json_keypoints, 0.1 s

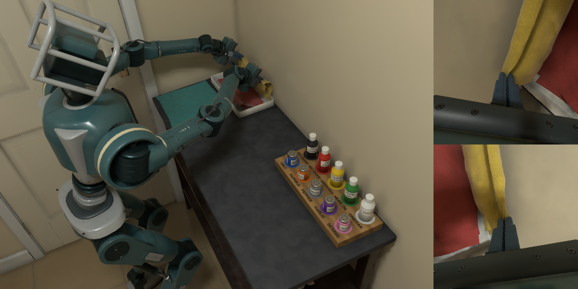R 743 65 915, 78 21 -59, 63 -15 76, 2. L 789 249 924, 78 -5 -63, -61 14 -78, 2. Base. Camera -149 -1012 1897, 37 62 -69, 80 -59 -11
{"right": {"points": [649.5, 39.6, 985.9, 735.7, 66.5, 906.2, 749.3, 63.3, 922.8]}, "left": {"points": [695.4, 255.3, 998.7, 782.2, 250.8, 915.3, 795.5, 247.7, 932.1]}, "base": [0.0, 0.0, 0.000]}

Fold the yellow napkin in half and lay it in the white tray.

{"right": {"points": [641.4, 42.5, 977.1, 724.7, 69.0, 894.2, 738.4, 65.7, 909.5]}, "left": {"points": [687.7, 258.9, 989.1, 771.1, 253.7, 902.4, 784.4, 250.7, 917.8]}, "base": [0.1, 0.1, 0.000]}
